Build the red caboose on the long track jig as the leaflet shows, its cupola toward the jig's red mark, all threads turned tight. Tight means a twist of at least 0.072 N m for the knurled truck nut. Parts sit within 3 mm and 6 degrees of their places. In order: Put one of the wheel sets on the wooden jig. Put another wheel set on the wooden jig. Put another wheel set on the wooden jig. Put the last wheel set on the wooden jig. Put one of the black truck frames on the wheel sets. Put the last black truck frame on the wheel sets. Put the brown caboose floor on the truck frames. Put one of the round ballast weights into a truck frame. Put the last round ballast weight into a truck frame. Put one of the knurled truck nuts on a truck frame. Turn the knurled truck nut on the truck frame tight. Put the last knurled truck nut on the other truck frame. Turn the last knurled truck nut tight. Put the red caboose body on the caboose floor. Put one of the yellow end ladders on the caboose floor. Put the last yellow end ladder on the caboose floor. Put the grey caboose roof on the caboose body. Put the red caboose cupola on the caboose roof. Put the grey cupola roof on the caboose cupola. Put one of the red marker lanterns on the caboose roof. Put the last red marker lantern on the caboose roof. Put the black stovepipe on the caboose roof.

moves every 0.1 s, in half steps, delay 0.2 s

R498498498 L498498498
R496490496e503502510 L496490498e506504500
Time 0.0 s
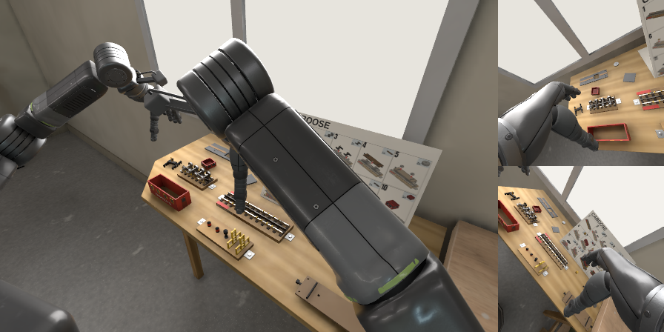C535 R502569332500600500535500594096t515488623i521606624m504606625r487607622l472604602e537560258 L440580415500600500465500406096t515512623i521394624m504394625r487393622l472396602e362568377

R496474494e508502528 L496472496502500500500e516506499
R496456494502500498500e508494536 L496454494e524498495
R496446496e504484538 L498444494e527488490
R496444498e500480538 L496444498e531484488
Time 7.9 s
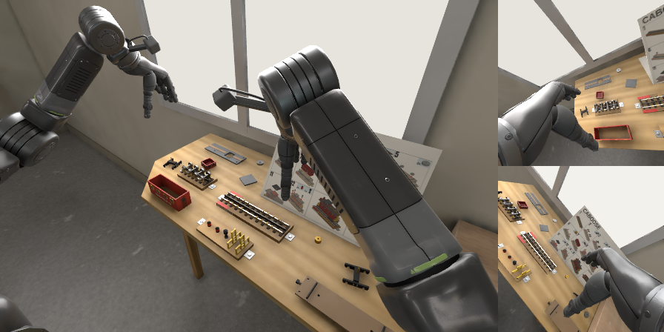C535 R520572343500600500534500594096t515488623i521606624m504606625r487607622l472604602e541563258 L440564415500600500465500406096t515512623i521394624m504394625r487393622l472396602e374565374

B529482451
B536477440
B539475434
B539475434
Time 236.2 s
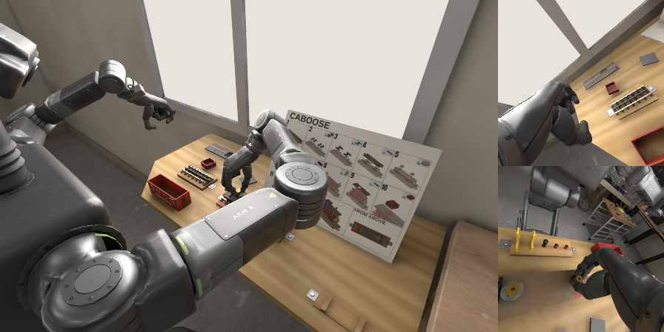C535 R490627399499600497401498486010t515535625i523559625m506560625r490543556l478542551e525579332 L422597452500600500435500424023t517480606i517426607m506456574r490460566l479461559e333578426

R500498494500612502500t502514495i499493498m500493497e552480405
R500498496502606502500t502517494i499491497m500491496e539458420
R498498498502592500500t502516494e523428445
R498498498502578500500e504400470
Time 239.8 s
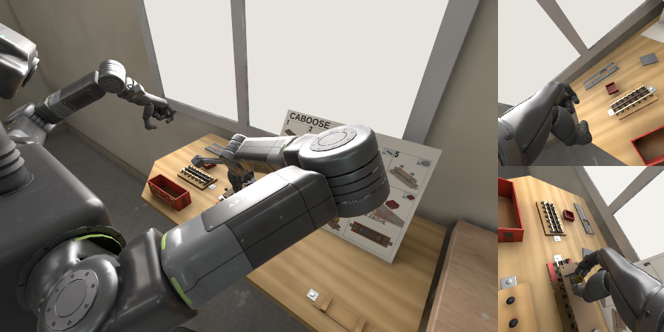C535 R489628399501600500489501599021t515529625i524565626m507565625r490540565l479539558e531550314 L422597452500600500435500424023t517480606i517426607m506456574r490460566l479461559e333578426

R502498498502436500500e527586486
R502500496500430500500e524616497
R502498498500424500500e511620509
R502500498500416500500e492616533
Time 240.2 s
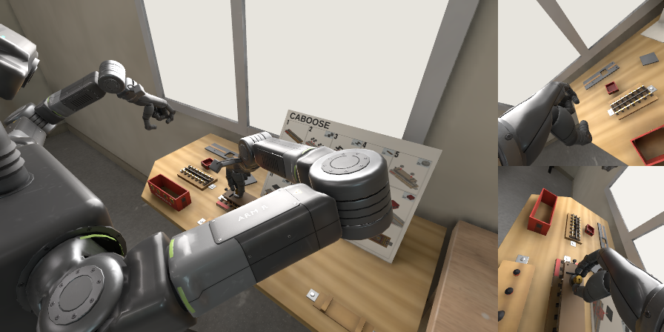C535 R489627400501600500448500585021t515529625i524565626m507565625r490541566l479539559e534557311 L422597452500600500435500424023t517480606i517426607m506456574r490460566l479461559e333578426

R502500498500400500500
R500498498500386500500
R498496498502380500500
R498496498500390500500t500505500i500494500m500496501
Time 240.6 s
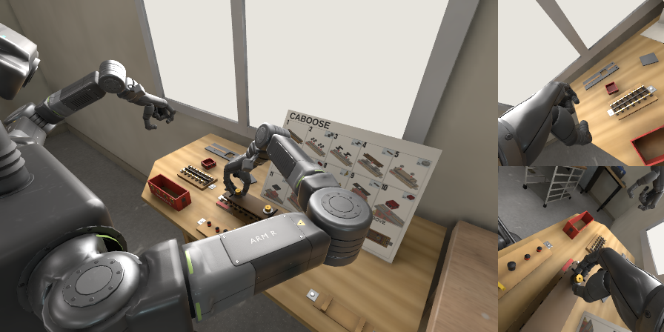C535 R490628399500600500407500538021t515529625i524565626m507565625r490541566l479539559e534579317 L422597452500600500435500424023t517480606i517426607m506456574r490460566l479461559e333578426

R500496498500418500500
R502496498500450498500t500505500i500493500m500495500
Rt500500499i500493499m500494499
R500498496500494498500i500498499m500494499
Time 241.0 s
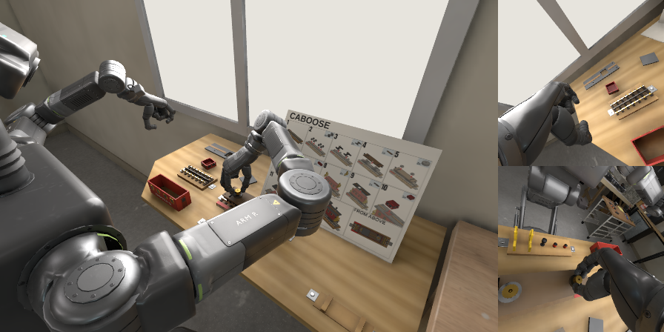C535 R489627400499600500405499469013t515532625i524560626m507561626r490541566l479539559e522582335 L422597452500600500435500424023t517480606i517426607m506456574r490460566l479461559e333578426

Rt500504499i499497499m500499499
Rt501513497i499496498m499498498r500500499l500500499
Rt501515496m499498498r500500497l501500497
R500498500500514498500t501514496i499494498m500496498
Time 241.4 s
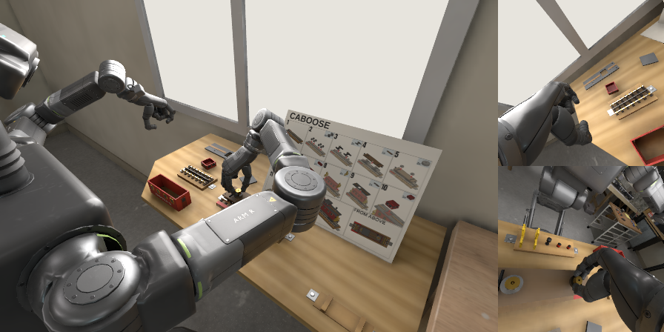C535 R489628399499600500406499466011t515532624i524557625m506559625r490541566l478539559e521581336 L422597452500600500435500424023t517480606i517426607m506456574r490460566l479461559e333578426

R500498500502534498500m500494498r500500497
R500498498502568500500i498493498r500500497l501500498e543500443
R502498498502598500500t501513496l500500498
R502498498500612500500r500500497l500500498
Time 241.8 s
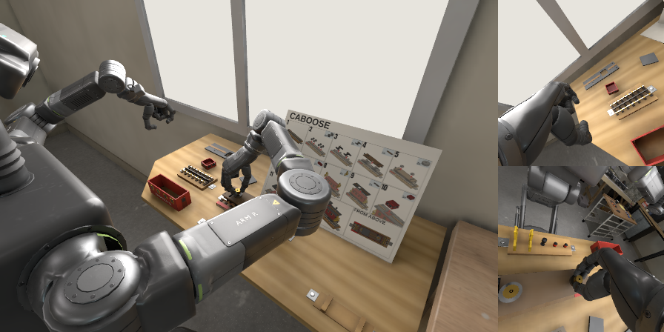C535 R489628400501600500400501490010t515534624i524558625m506559625r490540562l479539556e526582330 L422597452500600500435500424023t517480606i517426607m506456574r490460566l479461559e333578426

R500498498500614500500t502515495i498492497m500493497r500500497l500500498e545484417
R500498498502602502500t502517495i498491497m500492497l500501498e534460432
R500498498502592502500t502517494r500501497l500501498
R500498498502586500500m499492496
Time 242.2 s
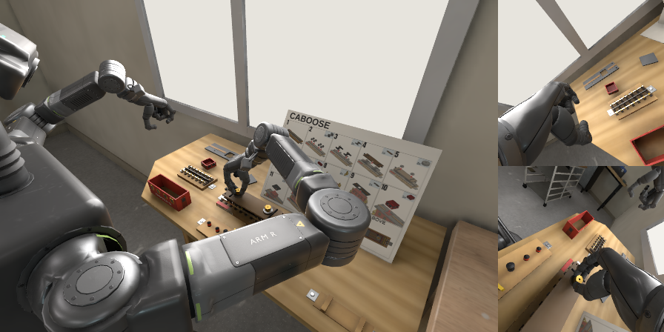C535 R489628400501600499421501562009t515534624i524558626m507559625r491540559l479540553e535578314 L422597452500600500435500424023t517480606i517426607m506456574r490460566l479461559e333578426

R500498498500582500500l500501499
R500498496500580500500r499501499l500501499e504492492
R500500498500580500500
R502498500502586500500
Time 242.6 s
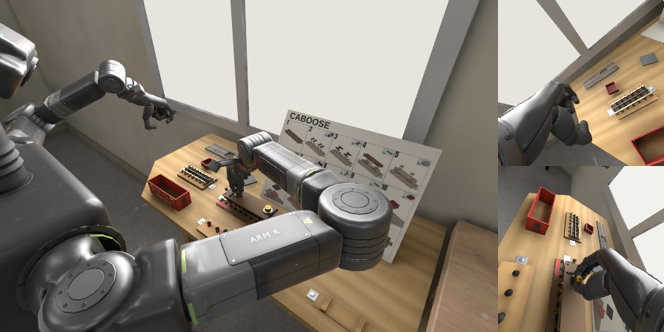C535 R489628399501600499468501595009t515535624i524557626m506559625r490541557l478541552e537571310 L422597452500600500435500424023t517480606i517426607m506456574r490460566l479461559e333578426

R502498500502594500500i498491497m500492497r500502499
R502498500500602500500
R500498500500610500500e463498578
R500498500500616500500
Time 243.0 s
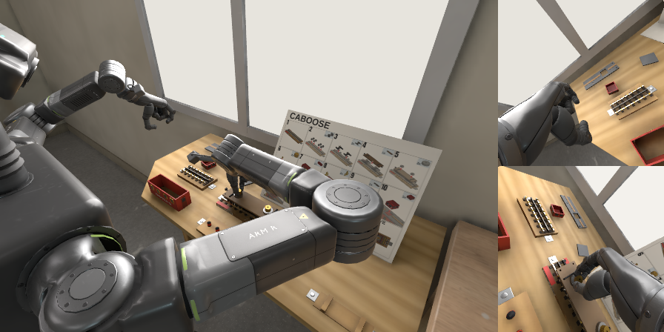C535 R489628400500600499532501595009t515535624i524557626m506559625r490543556l478541551e534573317 L422597452500600500435500424023t517480606i517426607m506456574r490460566l479461559e333578426

R500498498500620500500e439502594
R500498498500620500500e435480588
R500498496500618500500e425446585
R500498496498606498500t500509497i499495498m500496498e426434571
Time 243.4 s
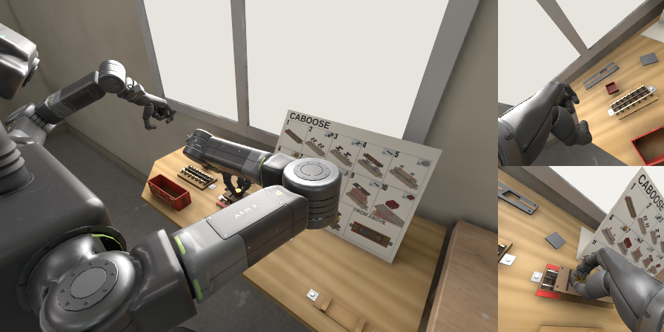C535 R489628400499600500591501541009t515534624i524557626m506559625r490543556l478541551e523572334 L422597452500600500435500424023t517480606i517426607m506456574r490460566l479461559e333578426

R500498498498580498500t500501500i500499500m500499500e443456548
R500496498500550500500t500499500i500501500m500501500
R502498496500524502500t501499500i500502500m500501500
R502498496500500502500t501499500i500502500m500502500
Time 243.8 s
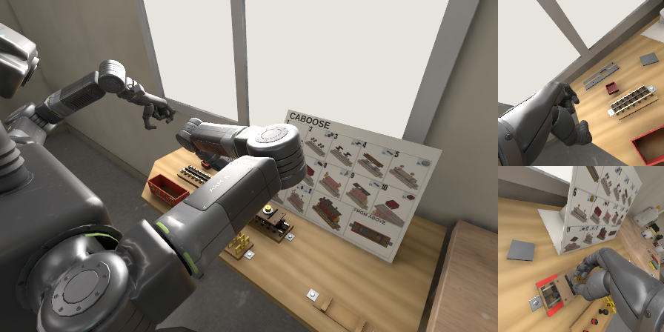C535 R489628400500600500599500484012t514533625i524558626m506560626r490543556l478541551e512563345 L422597452500600500435500424023t517480606i517426607m506456574r490460566l479461559e333578426

R500498498500478500500t501498500i500503500m500503500
R500498498500448500500t500496500i500506500m500504500r500499502l500499502
R502498496500416500500r500498506l501498505e540474458
R502496496500392500500t500499500r500498504l500499504
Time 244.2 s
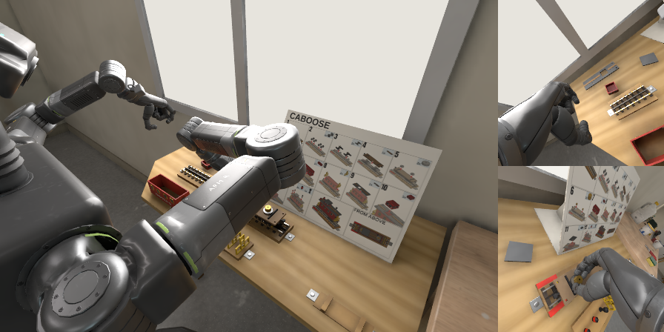C535 R489628400500600499600500498017t515530625i524562626m506563625r490543556l478541551e514562343 L422597452500600500435500424023t517480606i517426607m506456574r490460566l479461559e333578426

R500496496502382500500i500501500r500497504
R500498496502380502500r500498504l500500502e563492414
R500498496500382502500
R502498498500386500500e549500415
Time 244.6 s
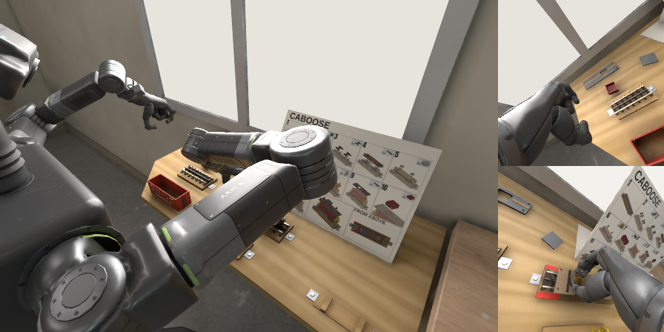C535 R489628400500600499578500562021t515529625i524565626m506565625r490540561l478540555e523559333 L422597452500600500435500424023t517480606i517426607m506456574r490460566l479461559e334578426

R502498498502396500500r500500502l500500502
R500498498502404502500
R500500498500414502500
R502496500500424502500r500501501l501500501
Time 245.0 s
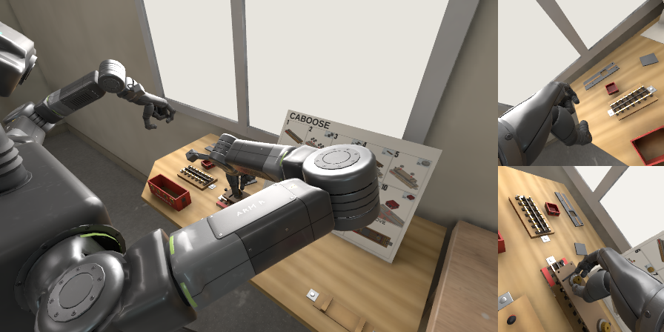C535 R489628399501600499504501600021t515529625i524565626m506565625r490539565l478540558e534559314 L422597452500600500435500424023t517480606i517426607m506456574r490460566l479461559e333578426

R502496500502430502500
R502498500502430502500e508544498
R502498498502426500500l500499501e506580508
R502498496500422500500e501602516
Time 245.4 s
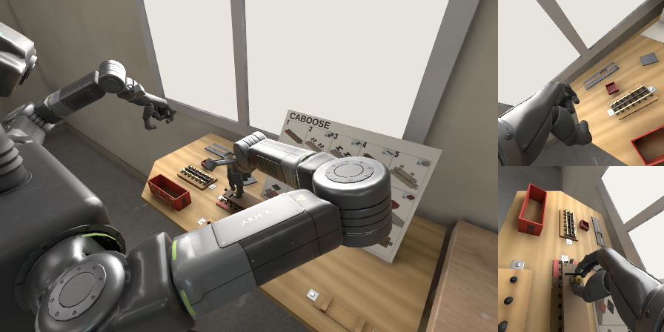C535 R489627400500600500459500591021t515529625i524565626m506565625r490540566l479540559e535560311 L422597452500600500435500424023t517480606i517426607m506456574r490460566l479461559e333578426

R502498496500416500500e486600535
R502500498500400500500
R500500498500388500500
R498498498500380500500
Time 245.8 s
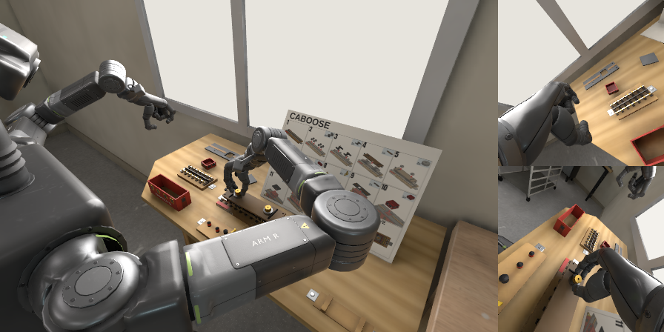C535 R490628400500600500412501547021t515529625i524565626m506565625r490540566l479539560e533581317 L422597452500600500435500424023t517480606i517426607m506456574r490460566l479461559e333578426

R498498498502390500500t500505500i500494500m500495500
R500498498502420500500i500493500
R502498498500450498500t500505500i500493500m500495500
R502498496500478498500t500500499i500493500m500495500
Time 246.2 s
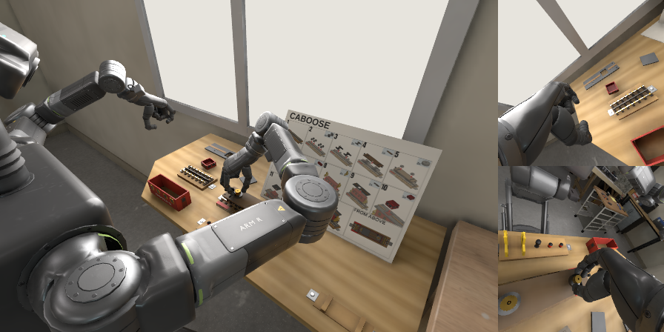C535 R489628400499600501403499476015t515532625i524561626m506562626r490540566l479539560e523583334 L422597452500600500435500424023t517480606i517426607m506456574r490460566l479461559e333578426

Rt500499500i499498499m500495500
Rm500497500
R502498498500500498500t501509498i499495498m500499499r500500499l500500499
Rt501515496i499492498m500497498r500500497l501500497
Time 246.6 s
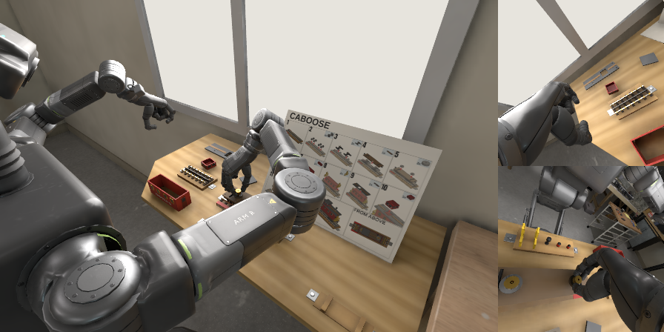C535 R489628400499600500406500466013t515531625i524559626m506558626r490540566l479539560e521583336 L422597452500600500435500424023t517480606i517426607m506456574r490460566l479461559e333578426

R502498498500514498500t501515496i499491498m500496497e508494494
R500498496500534500500m500495497r500500497l501501497
R502498496500568500500i498491497r500500497l501501497
R502498496500596500500r500500497e553504421
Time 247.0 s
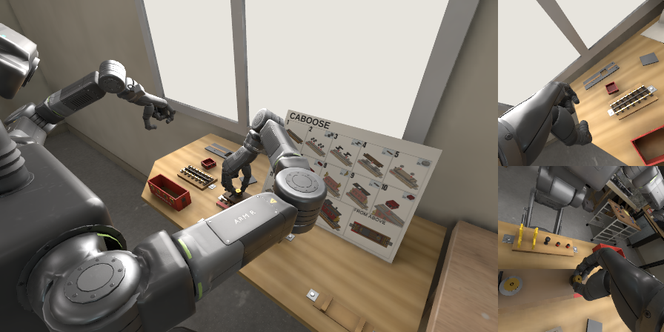C535 R489628400501600500403501476009t514534624i525558626m506558625r490540563l479539557e523582334 L422597452500600500435500424023t517480606i517426607m506456574r490460566l479461559e333578426

R502498496500612500500t503514496m500495498r500500497l500500498
R500498496502614500500t504515495i498491497m500493497r500500497l500500498
R500498496502608500500t504517494i497490496l500500498e538466428
R500498496502596502500i497489496m500492496r500501497l500501498
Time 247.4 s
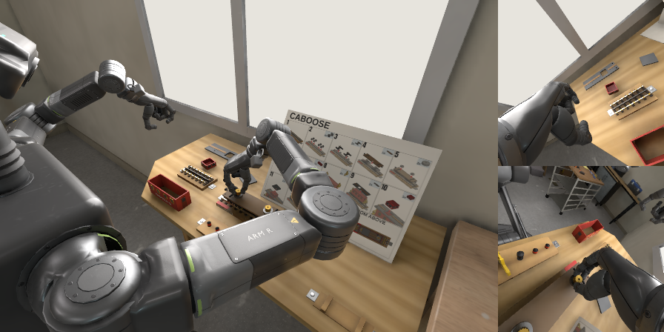C535 R490628400501600499411501546009t514534624i525557626m506558625r491540560l479540554e533582318 L422597452500600500435500424023t517480606i517426607m506456574r490460566l479461559e333578426

R500498496502586502500t504517494e516452463
R498498498502582500500t505517494l500501499e507472482
R498498496500582500500r499501499l500501499e500494498
R500498496500584500500
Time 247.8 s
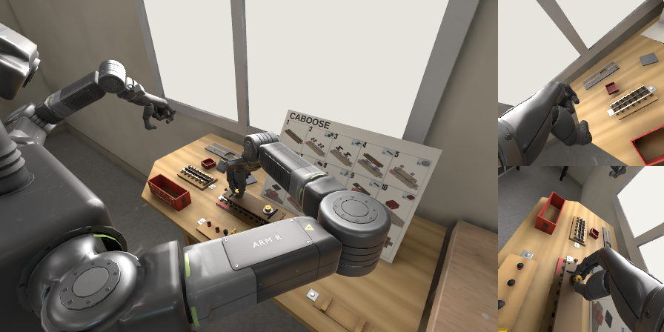C535 R489628400500600500457501590009t514534624i524558626m507558625r491541557l479541552e537574309 L422597452500600500435500424023t517480606i517426607m506456574r490460566l479461559e333578426

R500498498500590500500
R500498498500594500500r500502499
R500498498500604500500
R500498498500612500500
